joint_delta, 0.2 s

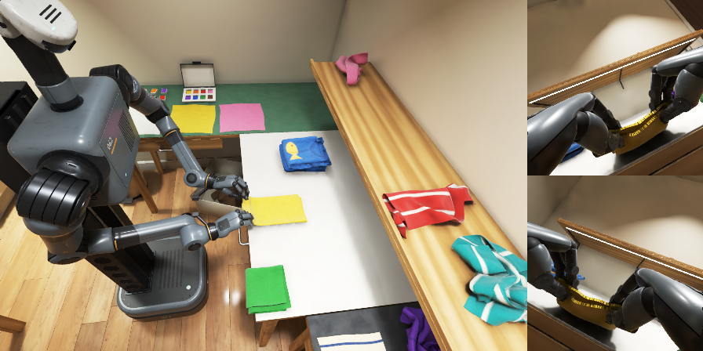R joints -31 -2 -26 103 -14 12 14, 470 -73 855, 71 34 -62, 65 0 76, 2, tips 16 34 124, 24 51 125, 6 53 126, -13 48 121. L joints 9 41 -67 94 -89 -48 141, 469 24 853, 69 -37 -62, -66 3 -75, 0, tips 17 -35 124, 24 -52 125, 6 -51 125, -13 -48 121. Torso joints 722. Base. Camera 414 -576 1721, 13 62 -77, 99 -15 5

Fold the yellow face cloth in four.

R499491494542492417516498t506541479i498476487m500485492r500500500 L487500525542580529423499t506459478i498525487m500511494r500500500 B500500500
